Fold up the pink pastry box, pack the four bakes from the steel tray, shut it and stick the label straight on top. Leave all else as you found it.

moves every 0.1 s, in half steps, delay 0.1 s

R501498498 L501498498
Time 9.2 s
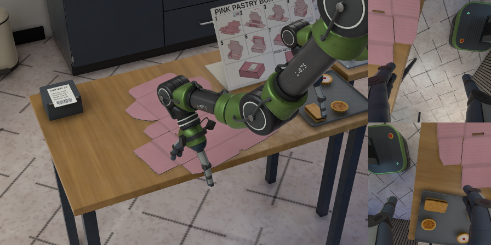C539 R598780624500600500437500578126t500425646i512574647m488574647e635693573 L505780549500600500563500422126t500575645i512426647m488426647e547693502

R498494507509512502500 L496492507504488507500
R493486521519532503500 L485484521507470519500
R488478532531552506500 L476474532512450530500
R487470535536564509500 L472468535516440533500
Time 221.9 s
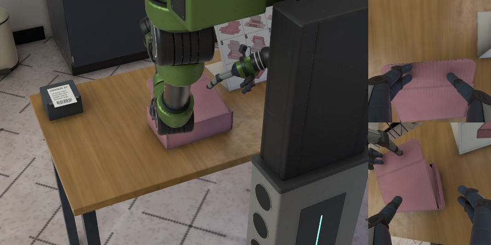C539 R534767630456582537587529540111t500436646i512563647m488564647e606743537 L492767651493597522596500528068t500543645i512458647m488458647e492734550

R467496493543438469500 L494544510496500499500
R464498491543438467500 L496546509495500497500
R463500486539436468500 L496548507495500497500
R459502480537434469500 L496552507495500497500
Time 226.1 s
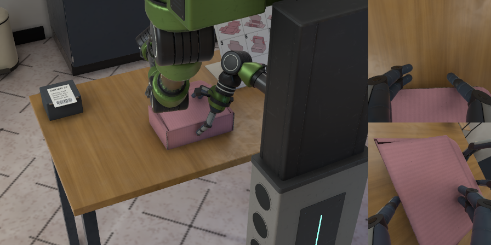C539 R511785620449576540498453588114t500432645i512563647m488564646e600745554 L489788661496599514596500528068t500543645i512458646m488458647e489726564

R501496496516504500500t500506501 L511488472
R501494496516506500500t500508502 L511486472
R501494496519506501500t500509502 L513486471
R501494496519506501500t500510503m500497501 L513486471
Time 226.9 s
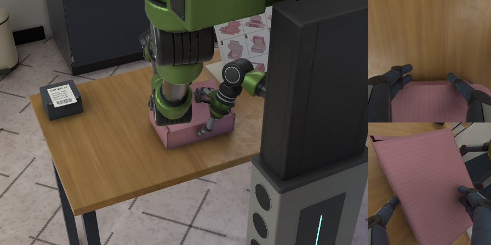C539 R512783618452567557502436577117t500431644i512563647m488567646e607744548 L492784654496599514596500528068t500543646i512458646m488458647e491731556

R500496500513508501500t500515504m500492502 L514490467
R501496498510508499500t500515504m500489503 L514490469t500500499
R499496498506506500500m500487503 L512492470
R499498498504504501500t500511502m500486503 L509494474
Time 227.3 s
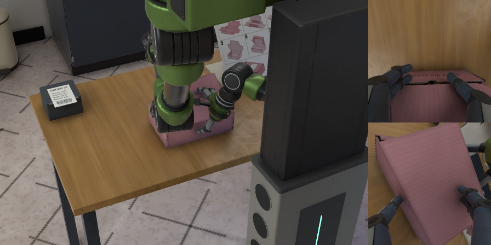C539 R512782618455563564505430572111t500438646i512563647m488569645e610744547 L494782649496599514596500528068t500543646i512458646m488458647e492734552

Rm500486502
Rt500508501m500487502 L504498491
Rt500506501
Rt500505500
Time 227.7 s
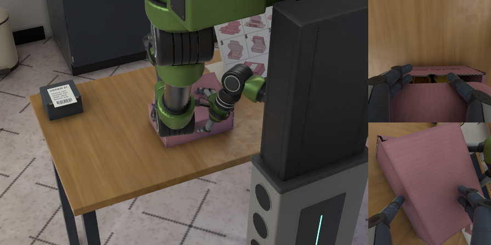C539 R512782617456561565506429570106t500440647i512563647m488563646e611744547 L495782647496599514596500528068t500543645i512458646m488458647e493735549

Rt500504500 Lm500499499
Rt500503500m500490502
R499502502496500501500t500502500m500490502 L501498498500502500500
R500504506492500502500 L504498499
R498506509486500502500t500501500 L504498501500504500500
R499506511482500501500 L507498502500506500500
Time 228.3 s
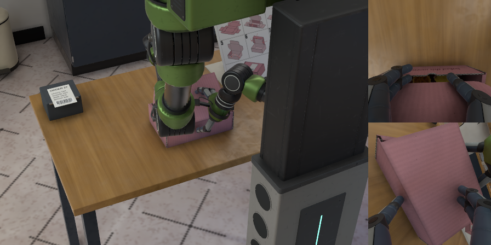C539 R512782618456562565506430571106t500439646i512563647m488562647e610744547 L496782647496599514596500527068t500543645i512458646m488457646e493735549

R499508511480498502500t500501501 L507498502
R499510511480494502500t500500501m500493502 L507498502500506500500m500501501
R497512511478492502500m500495502
R497512511478492502500t500499500 L506498498
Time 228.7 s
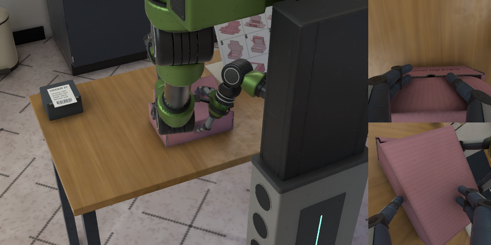C539 R512783619455567558506437577106t500438646i512563647m488560647e607744549 L496782648496599513597500526067t500542645i512458646m488457646e493734551

R497514511478492502500m500496502 L504496499t500502500
R497518511475492501500t500499500m500496502 L502494499
R495516512475492501500t500499499m500496501 L499494504t500503500
R494512510475494501500t500499499m500496501 L496494507
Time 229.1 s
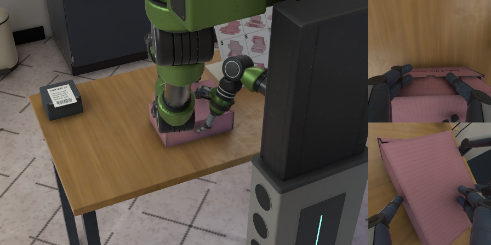C539 R512784620452572549503445583108t500437646i512563647m488561647e603745551 L496782649496599513597500525067t500542646i512458646m488458647e493734552

R496510507477496500500 L494490514
R497506505481496499500t500499500m500499500 L492484517t500501500
R499504502487498499500 L495476512t500499500
Rm500501500 L499470502
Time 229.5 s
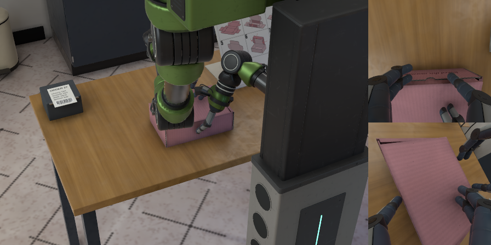C539 R511786622450578539501456590108t500436645i512563647m488559648e599745555 L495780651497599514597500524069t500544646i512458646m488458647e492732554

Rt500501500m500501500 L502468493
Rt500501500m500502500 L504470486
L511484472
Rm500502500 L514498463
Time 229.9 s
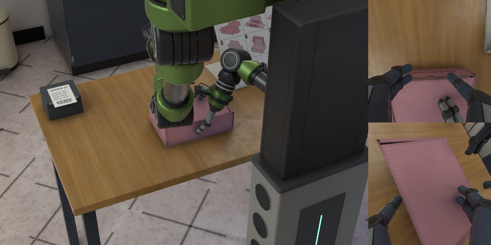C539 R511786622450579536500458591109t500436645i512563647m488560647e598745556 L495776651497599514597500524068t500544646i512458646m488458647e492732554

Rm500502499 L516512462
Rm500502499 L513518471
Rm500502499 L507526481
Rm500501500 L504530491
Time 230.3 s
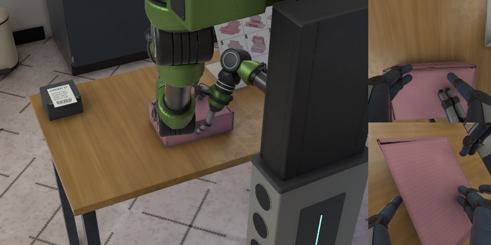C539 R511787622450579536500459591110t500436645i512563647m488562647e598745556 L498776645497599514597500524068t500544646i512458646m488458647e494735549

L502530493
L501526496
L501518496
hold
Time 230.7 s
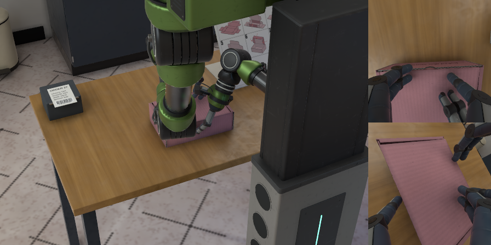C539 R511787622450579536500459591110t500436645i512563647m488563647e598745556 L498781644497599514597500524068t500544646i512458646m488458647e494736547

hold
hold
R502484491t500505500i500496500m500496500 L502482499t500496500i500504500m500504500
R504468484t500513500i500488500m500488500 L502466499t500488500i500512500m500512500
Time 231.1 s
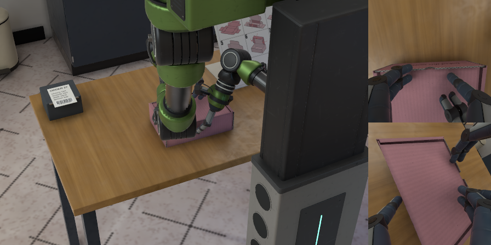C539 R511787622450579536500459591110t500436645i512563647m488563647e598745556 L498783644497599514597500524068t500543646i512458646m488458647e494736547

R509452479i500488500 L500450500t500488500i500512500m500512500
R512444478500502500500t500505500i500488500m500489500 L495446495499500502500t500488500i500512500m500512500
R524436483498514501500t500496500i500488500m500489500 L465446487495498512500t500497499i500502500m500502499
R537434492496532499500i500488500m500488500 L428450479491496526500t500488497i500508498m500509498
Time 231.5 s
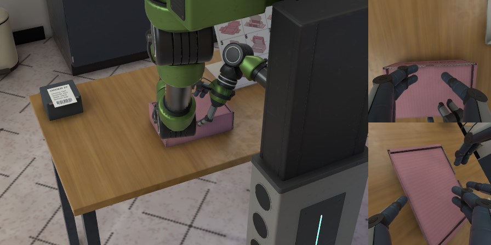C539 R513779619451579536501459591086t500447645i512550647m488551647e599745554 L498775644496599513597501524042t500530646i512471646m488471647e494736548

R551438502491552498500t500495500i500488500m500488500 L385458468486494539500t500495500i500505500m500505500
R557448509487566499500i500488500m500488500 L358468461481494549500t500490498i500507499m500508499
R555466510486568502500i500488500m500488500 L352480461477494552500t500501501i500501501m500501501
R550482507485566504500i500488500m500488500 L361490464477496550500t500494499i500504499m500505499
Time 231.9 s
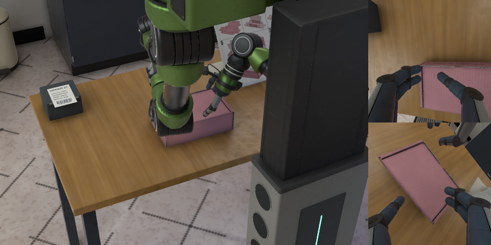C539 R521769620463581545528464589078t500441645i512536647m488537647e602745551 L478768639474596505594524525028t500522644i512477646m488477646e492735550

R542494503485562506500i500488500m500488500 L374498467477498550500t500503502i500499501m500499501
R535498500485560506500i500488500m500488500 L386500470476498548500t500503501
R526500497486560508500i500488500m500487500 L392500472476498548500
R519498495484560511500t500505500i500498499m500498499 L400502476476498546500
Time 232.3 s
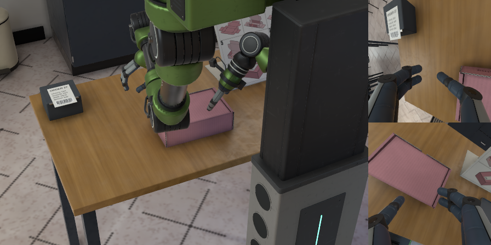C539 R529768621478585548560473575064t500441645i512522647m488523647e606744547 L456768633448585491582553522030t500524645i512476646m488477647e489733552

R512498492480558512500t500516500i500493497m500493497 L405504479474500547500
R510498491479558514500t500507500i500496500m500496500 L412504481471500545500
R504494491478558517500t500511500i500497501m500497501 L414506483470500548500
R499490488476558519500t500512500i500499501m500498501 L417510484468500548500
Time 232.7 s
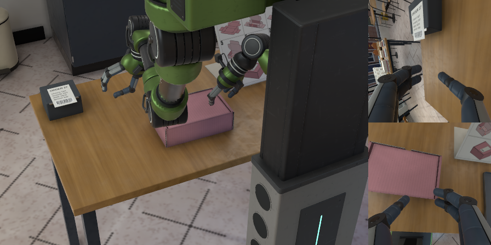C539 R531767620489589544584485552048t500451646i512515646m488516646e608744545 L439768629428566479565575512032t500525645i512476647m488477647e488731555

R494486485475556522500 L423514486469502546500
R492486486478548519500t500512500 L435514489472502539500
R495490489485532513500t500512500m500499500 L459512493482502526500
Rt500512500
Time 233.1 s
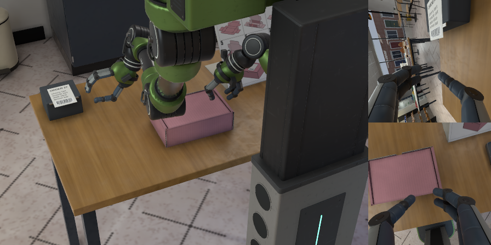C539 R530766618491594534597501523033t500465646i512515646m488515646e609744544 L426769627414541469544590497032t500525645i512476647m488477647e487728560

Rt500512500
R501500496t500513500
Rt500505498i500496499m500496499 L501498498500500500500
Rt500502500i500500501m500500501
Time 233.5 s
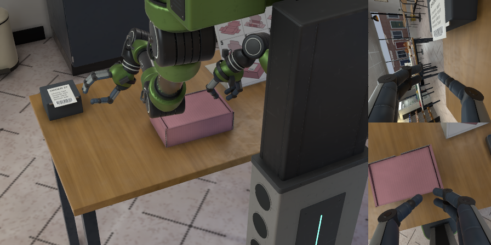C539 R530765617491594532598503520018t500479646i512515646m488514646e609744544 L424770627413538469541591495032t500525645i512476647m488477647e486727561

Rt500503499i500499500m500498500 B506504495
Rt500513496i500493497m500492497 B517511485
Rt500504500i500501500m500501500 B526518476
R493502504500500500500t500504499i500497499m500497499 B526518476
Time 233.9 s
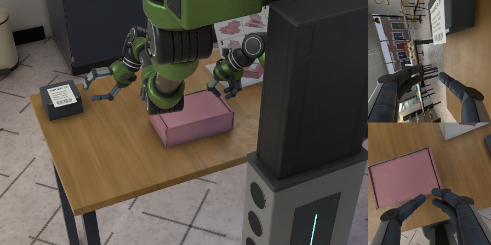C539 R530765619491594533598503517007t500487643i512511645m488510645e607744545 L424769632412537471540591494032t500525645i512476647m488477647e484727564

Rt500497503i500504502m500505502 B517512486
Ri500503501
Rm500504501
Rt500499500
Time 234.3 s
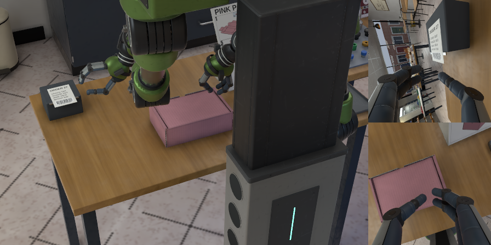C539 R524766626493594533599503514011t500485646i512513646m488513647e601744547 L419771642411538474541591492032t500525645i512476647m488477647e479727572

hold
hold
hold
hold
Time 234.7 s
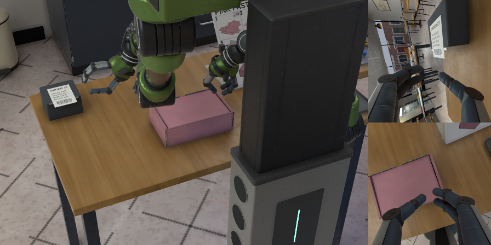C539 R527765624492594533599504514013t500485645i512514646m488515647e601744547 L422770641411537474540591493032t500525645i512476647m488477647e479727571

hold
hold
hold
hold
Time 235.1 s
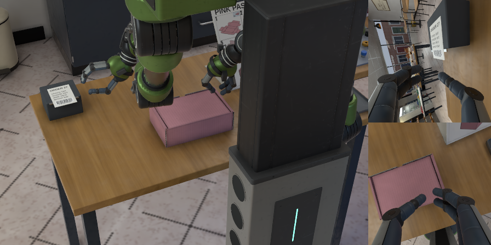C539 R526765625492594533599503514013t500484645i512514646m488515647e601744547 L421770641411538474541591493032t500525645i512476647m488477647e479727571

R498500501
L500504500502504501500
L501518498510514507500
L503536497516526514500
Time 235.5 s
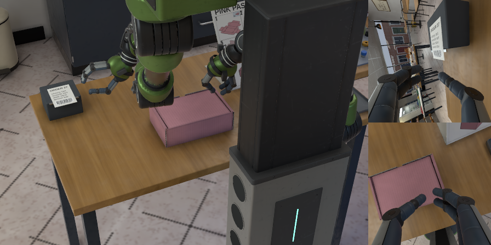C539 R526765625492594533599503514013t500484645i512514646m488515647e601744547 L421770641411537475540591493032t500525645i512476647m488477647e479727571

R503498495 L505550496522536521500
L504554499522536521500
L498552501518528520500
L490544501511518516500
